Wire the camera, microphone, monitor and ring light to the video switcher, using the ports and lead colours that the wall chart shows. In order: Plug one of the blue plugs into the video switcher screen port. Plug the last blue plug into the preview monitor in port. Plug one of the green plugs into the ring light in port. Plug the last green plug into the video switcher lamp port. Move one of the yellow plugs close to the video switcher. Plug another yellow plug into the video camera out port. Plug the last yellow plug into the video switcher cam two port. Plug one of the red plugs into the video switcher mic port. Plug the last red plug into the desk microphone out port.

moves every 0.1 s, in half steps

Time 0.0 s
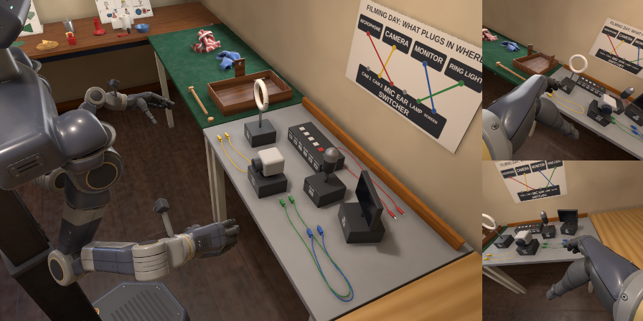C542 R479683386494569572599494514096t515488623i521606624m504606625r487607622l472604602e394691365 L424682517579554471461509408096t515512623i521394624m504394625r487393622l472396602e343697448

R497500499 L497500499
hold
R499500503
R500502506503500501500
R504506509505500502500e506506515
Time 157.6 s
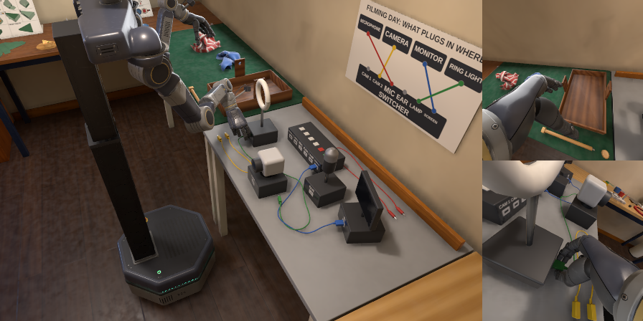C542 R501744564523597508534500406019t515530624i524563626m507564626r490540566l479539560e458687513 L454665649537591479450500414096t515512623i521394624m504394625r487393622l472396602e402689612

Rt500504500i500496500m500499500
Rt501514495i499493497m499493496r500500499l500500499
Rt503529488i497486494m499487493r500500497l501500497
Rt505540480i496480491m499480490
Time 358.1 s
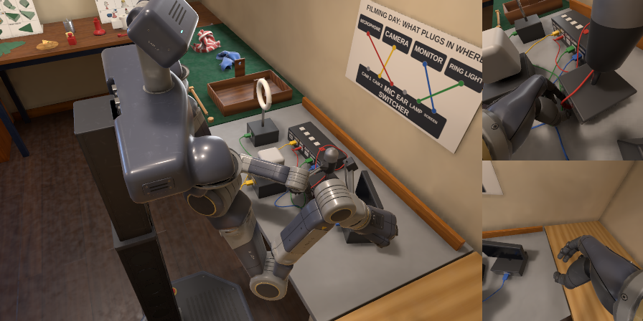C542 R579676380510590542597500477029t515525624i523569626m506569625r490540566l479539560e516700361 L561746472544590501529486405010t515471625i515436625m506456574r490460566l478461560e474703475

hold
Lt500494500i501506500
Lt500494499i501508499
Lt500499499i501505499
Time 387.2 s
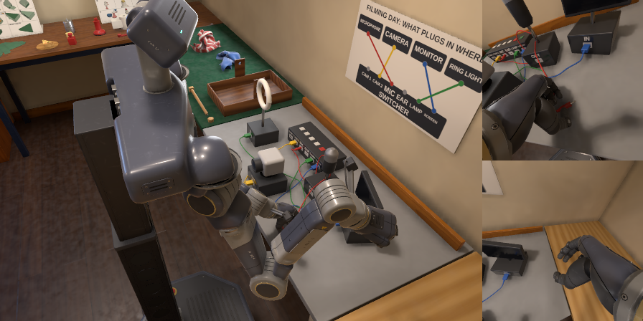C542 R579676380510590542597500477029t515525624i523569626m506569625r490540566l479539560e516700361 L539751435521596483436500423011t517472606i518434607m506456575r490460566l478461559e455708479

L493498503500480500500
L494498502500482500500
L497502503500488500500
L497510503
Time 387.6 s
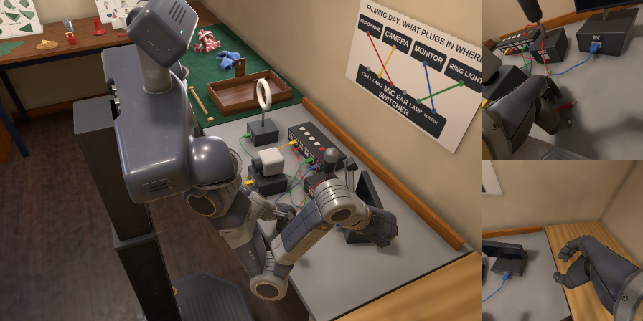C542 R579676380510590542597500477029t515525624i523569626m506569625r490540566l479539560e516700361 L539752435523596485445500416012t517473606i518434607m506456575r490460566l478461559e459707478

L498516501
L497518499
L498516501
L498512501
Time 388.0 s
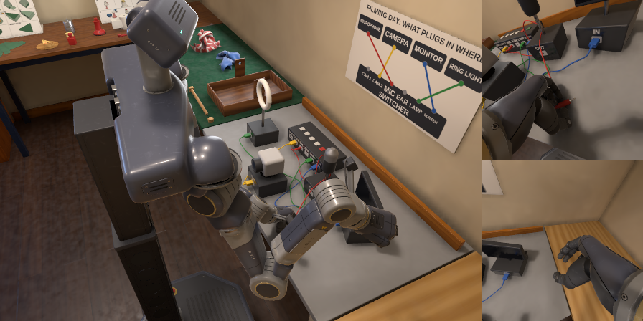C542 R579676380510590542597500477029t515525624i523569626m506569625r490540566l479539560e516700361 L539755435523596485445500416012t517473606i518434607m506456575r490460566l478461559e459707478

L496506502
hold
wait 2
L498500501t500495500i500505500
hold
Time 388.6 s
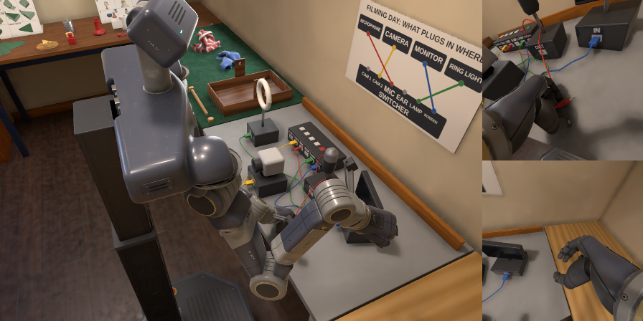C542 R579676380510590542597500477029t515525624i523569626m506569625r490540566l479539560e516700361 L539756435523596485445500416011t517472606i518435608m506456575r490460566l478461559e459707478

hold
Li500505500
Lt500499500
Lt500498500i500505500
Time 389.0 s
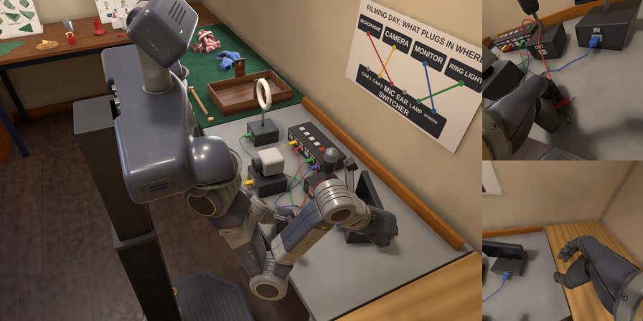C542 R579676380510590542597500477029t515525624i523569626m506569625r490540566l479539560e516700361 L539756435523596485445500416004t517467606i518441608m506456575r490460566l478461559e459707478

Lt500497500i500505500
Lt500496500i500503500
Lt501498499i501503499m500500499r500500499
Lt501495497i501506496m500500497r500500497l501500498
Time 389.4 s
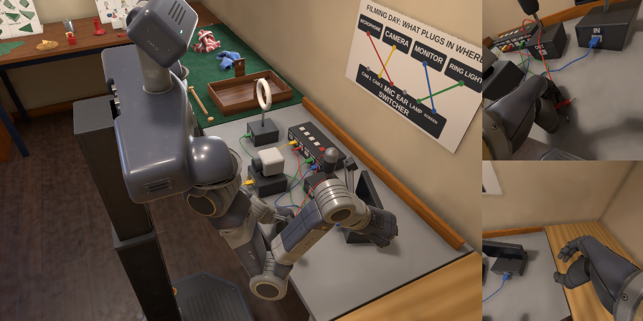C542 R579676380510590542597500477029t515525624i523569626m506569625r490540566l479539560e516700361 L539756435523596485445500416001t517466607i518443609m506456575r490460566l478461559e459707478

Lt501492496i502509495
L498496501m500500497r500500497l501499497
L498488501m500500497r500500497
L498482501t501492496m500500497r500500497l500500498
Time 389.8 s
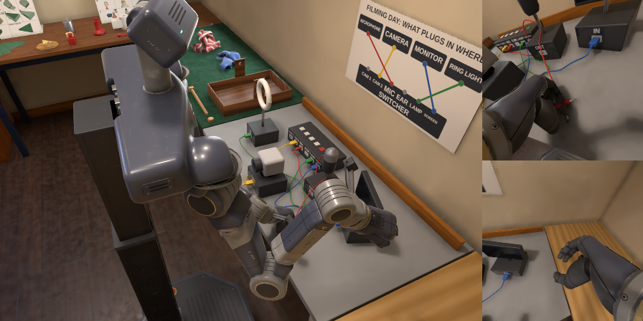C542 R579676380510590542597500477029t515525624i523569626m506569625r490540566l479539560e516700361 L539755435523596485445500417000t518465606i519444608m506456571r490460562l479460556e459707478

L498480501m500500497r500500497l500500498
L498480501m500500497r500500497l500500498
hold
L498496501m500500497r500499497l500499498
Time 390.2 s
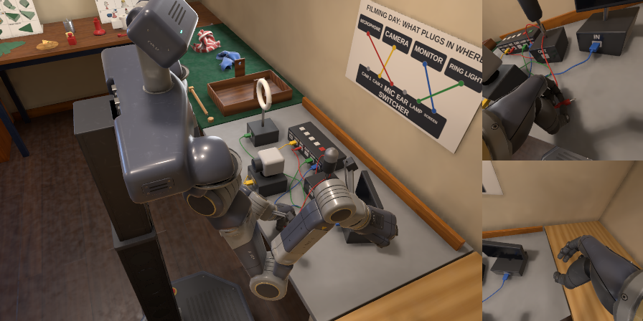C542 R579676380510590542597500477029t515525624i523569626m506569625r490540566l479539560e516700361 L539752435523596485445500416000t518465606i519444608m506456567r490460559l479460554e459707478

L498498501
Lm500500497l500499498
L498496501t501489495i501510494m500499498r500499499
L498486501t502487493i502513492
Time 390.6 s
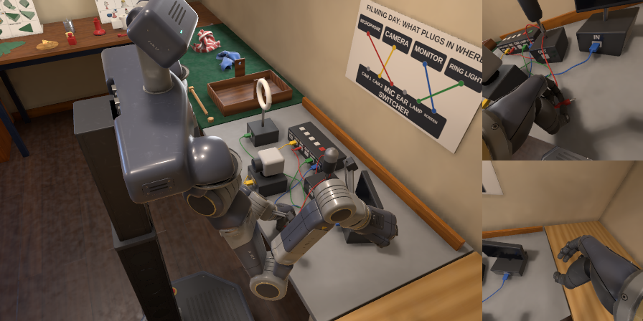C542 R579676380510590542597500477029t515525624i523569626m506569625r490540566l479539560e516700361 L539751435523596485445500417000t518465606i518444608m506456564r490459557l478459551e459707478

L498478501m500499499r499498499
L496480502t502487493
L498486501
Lt501486493
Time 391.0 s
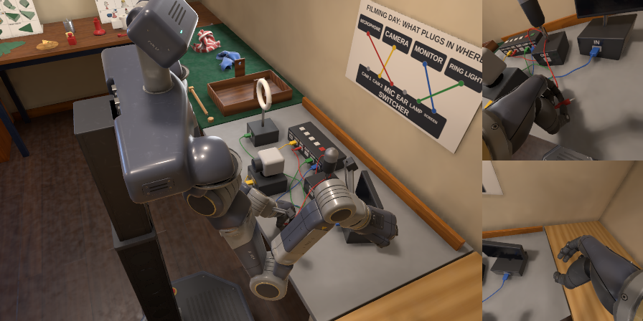C542 R579676380510590542597500477029t515525624i523569626m506569625r490540566l479539560e516700361 L539747435523596485445500416000t518465606i519444608m506455563r490458556l478459551e459707478

L498496501
hold
hold
L497500508500496500500
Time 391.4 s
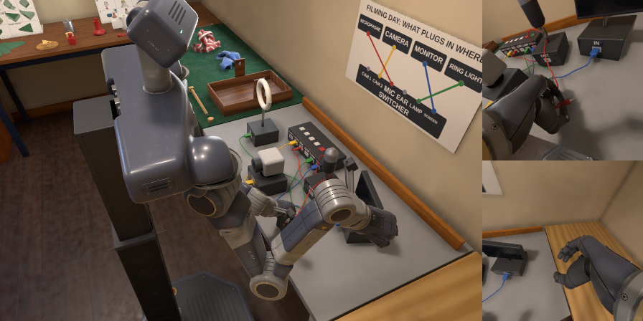C542 R579676380510590542597500477029t515525624i523569626m506569625r490540566l479539560e516700361 L539747435523596485445500416000t518465606i519444608m506455563r490457556l478459551e459707478

L497498514498490501500t501488493
L500496526498480501500t501488494i502512493
L501496534499472503500
L501496540497470503500t501489494
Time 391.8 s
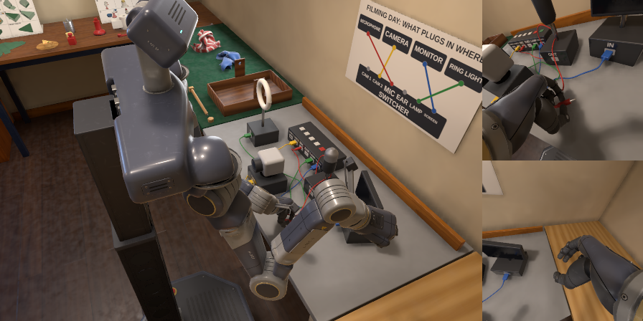C542 R579676380510590542597500477029t515525624i523569626m506569625r490540566l479539560e516700361 L539747440524596487457499410000t517465607i521444609m506455563r490457556l478459551e461707478

L500494543497468503500
L501494545497466503500i499511493
L503496544497466503500
L504496542497466503500
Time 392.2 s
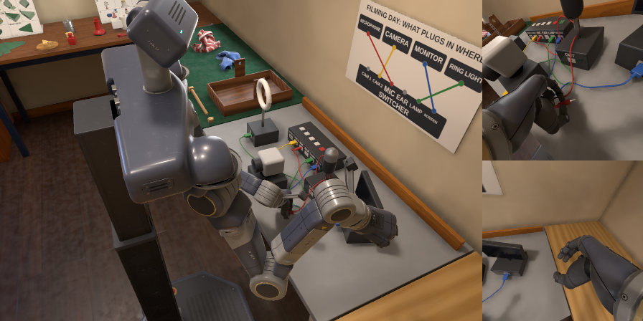C542 R579676380510590542597500477029t515525624i523569626m506569625r490540566l479539560e516700361 L540746450524597491481495402000t517465606i520445608m506455563r490457556l478459551e464706478

L506498541499466503500
L509500537499466503500
L512502536497466503500
L514504535497466503500
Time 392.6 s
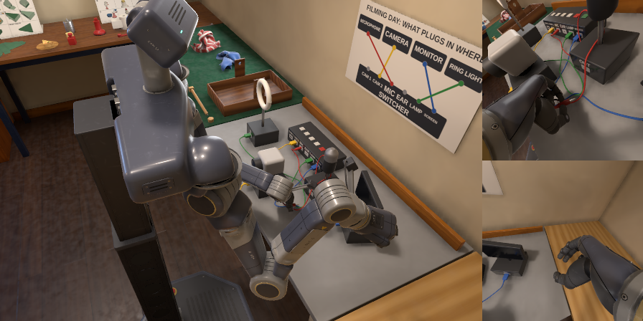C542 R579676380510590542597500477029t515525624i523569626m506569625r490540566l479539560e516700361 L543746458523597495508493401000t517465606i519444608m506455563r490457556l478459551e469705477

L514504535497466503500
L517504532497468503500
L519504531497470503500
L521502526496476502500
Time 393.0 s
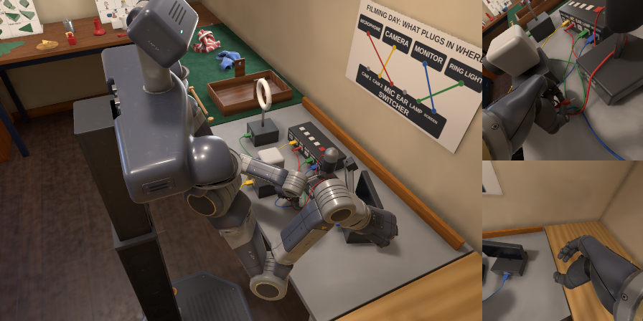C542 R579676380510590542597500477029t515525624i523569626m506569625r490540566l479539560e516700361 L547747466521598499532492406000t517465606i519444608m506455563r490457556l478459551e477702476

L521502520498482501500
L516502513500488500500t501490495
L512502508500492500500
hold
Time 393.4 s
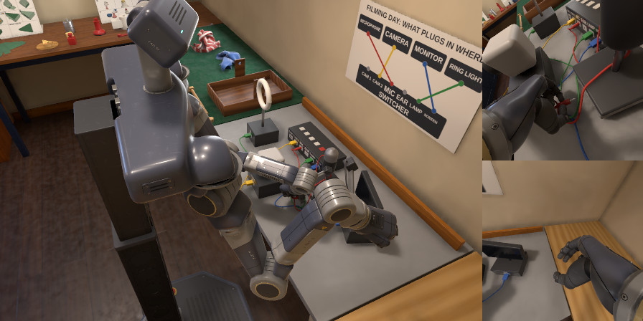C542 R579676380510590542597500477029t515525624i523569626m506569625r490540566l479539560e516700361 L551748469521598501542491410000t517465606i519444608m506455563r490457556l478459551e482699475

hold
L496498502
hold
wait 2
L503498503
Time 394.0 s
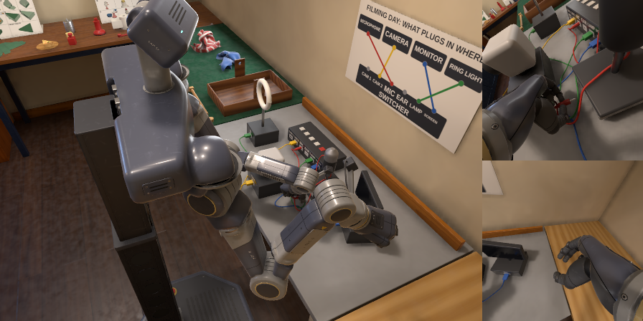C542 R579676380510590542597500477029t515525624i523569626m506569625r490540566l479539560e516700361 L551748469521598500542491410000t517465606i519444608m506455563r490457556l478459551e482699475

L509498505500498500500
L512498508
L515498509499496498500t500490495
L513498510
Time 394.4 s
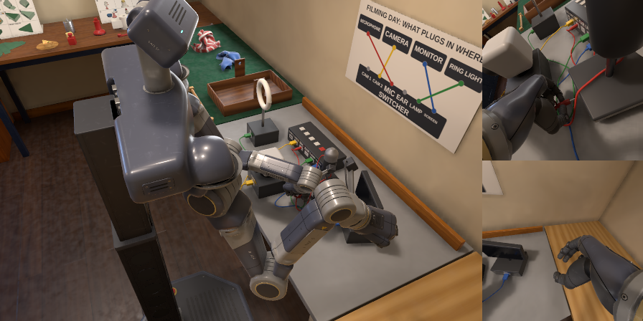C542 R579676380510590542597500477029t515525624i523569626m506569625r490540566l479539560e516700361 L554748470521598501544491411000t517465606i519444608m506455563r490457556l478459551e484698475

L510498509502498499500
hold
hold
hold
L499500503
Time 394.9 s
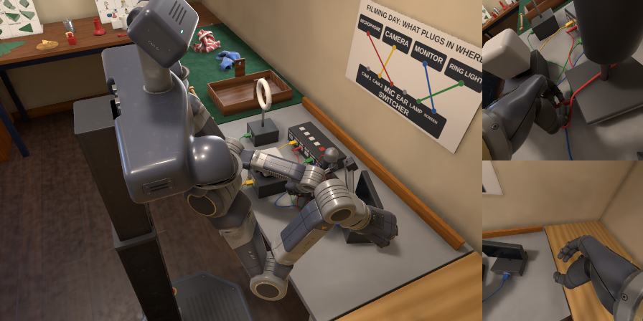C542 R579676380510590542597500477029t515525624i523569626m506569625r490540566l479539560e516700361 L556748471521598502545492411000t517465606i519444609m506455563r490457556l478459551e486697475

L500500504e506496509
L502498504
L502498504
L503498503
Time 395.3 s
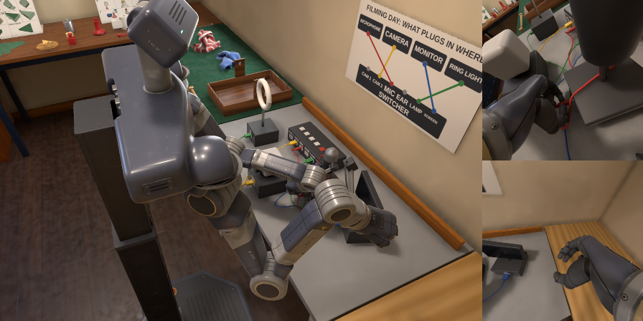C542 R579676380510590542597500477029t515525624i523569626m506569625r490540566l479539560e516700361 L557748472521598502545492411000t516465606i519444609m506455563r490457556l478459551e487696476

L503498503
hold
hold
Lt500490495i502512492
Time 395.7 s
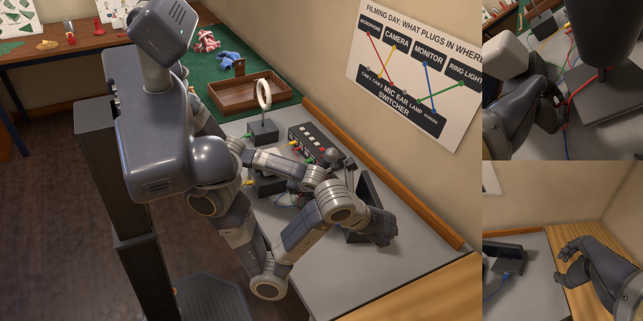C542 R579676380510590542597500477029t515525624i523569626m506569625r490540566l479539560e516700361 L557748472521598502545492411000t516465606i519444609m506455563r490457556l478459551e487696476

hold
hold
L499498503t500489494i503514491
L502498504t500488494
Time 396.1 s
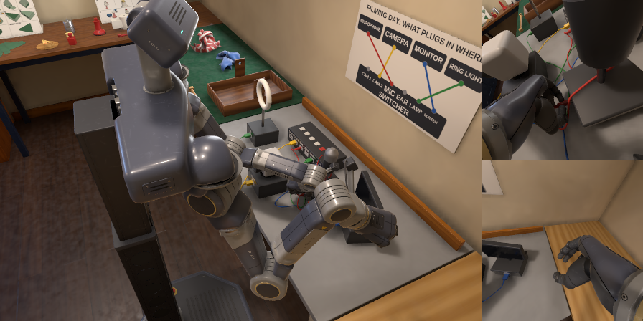C542 R579676380510590542597500477029t515525624i523569626m506569625r490540566l479539560e516700361 L558748472521598502545492411000t515465606i519445608m506455563r490457556l478459551e487696476

L503500503
L503500503
Li503514490
hold
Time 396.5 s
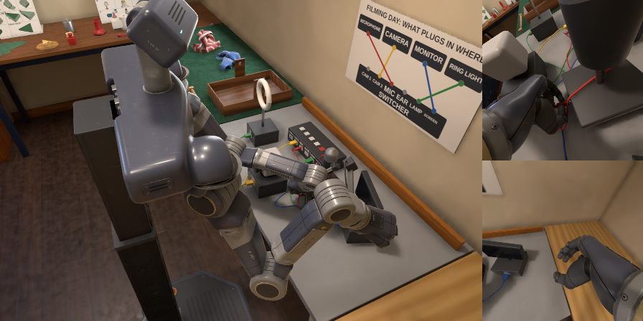C542 R579676380510590542597500477029t515525624i523569626m506569625r490540566l479539560e516700361 L558748473521598502545492411000t514464606i519444608m506455563r490457556l478459551e488695476

hold
L502498499499496498500t502486493i503516489
L502498499499490498500t506484491i503516490
L504498500500490500500
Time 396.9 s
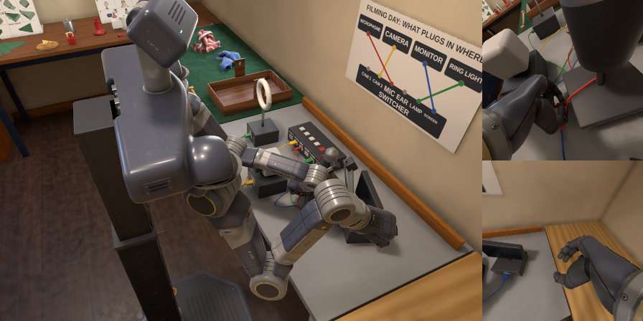C542 R579676380510590542597500477029t515525624i523569626m506569625r490540566l479539560e516700361 L558748472522598503549491413000t514464606i519445609m506455563r490457556l478459551e488695475

L505498502500492500500
L502500504500494500500
hold
hold
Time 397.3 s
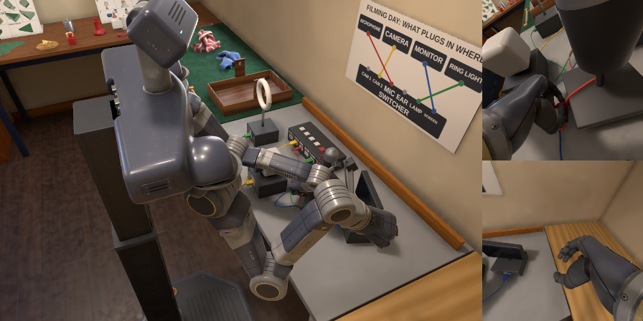C542 R579676380510590542597500477029t515525624i523569626m506569625r490540566l479539560e516700361 L559748472521598503552492415000t515464606i519445609m506455563r490457556l478459551e490694475

hold
hold
hold
L502498506
L505498507
